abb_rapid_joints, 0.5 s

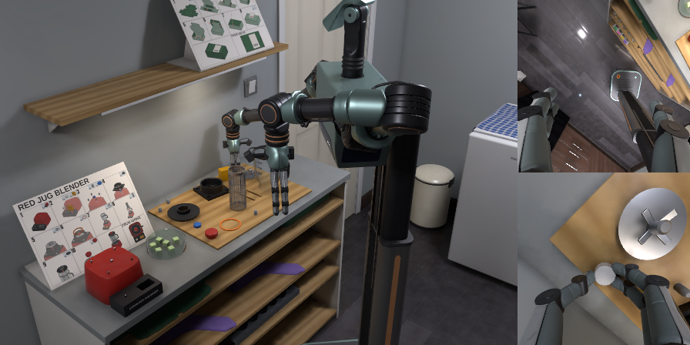R joints 19 47 40 46 -73 -132, 397 -665 29, 0 0 -100, -11 99 0, 20, tips 0 -19 145, 12 19 147, -12 16 146. L joints 13 121 139 -59 77 -48, 314 325 445, 0 0 -100, 0 -100 0, 126, tips 0 75 145, 12 -74 147, -12 -74 147. Torso joints 882. Base. Camera 453 1562 1158, -7 -88 -46, -100 8 -2
T_ROB_R: MoveAbsJ [18.9,47.1,39.9,46.2,-73.4,-132.1], vmax, fine, tool0;
T_ROB_R: g_MoveTo 19.6;
T_ROB_R: Set_thumb [0.0,-19.1,144.9];
T_ROB_R: Set_index [11.5,18.6,146.8];
T_ROB_R: Set_middle [-11.5,16.5,146.4];
T_ROB_L: MoveAbsJ [12.7,120.9,138.8,-59.4,76.6,-48.4], vmax, fine, tool0;
T_ROB_L: g_MoveTo 126.1;
T_ROB_L: Set_thumb [0.0,75.1,145.4];
T_ROB_L: Set_index [11.5,-74.1,146.5];
T_ROB_L: Set_middle [-11.5,-74.1,146.5];
Set_torso [882.0];
Set_base [0.0,0.0,0.0];

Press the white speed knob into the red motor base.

T_ROB_R: MoveAbsJ [9.0,54.7,60.0,54.3,-81.5,-118.8], vmax, fine, tool0;
T_ROB_R: g_MoveTo 4.6;
T_ROB_R: Set_thumb [0.0,8.4,131.5];
T_ROB_R: Set_index [11.5,-4.4,135.9];
T_ROB_R: Set_middle [-11.5,-4.2,136.6];
T_ROB_L: MoveAbsJ [12.8,120.7,138.9,-59.5,76.8,-48.3], vmax, fine, tool0;
Set_base [0.0,0.1,0.0];
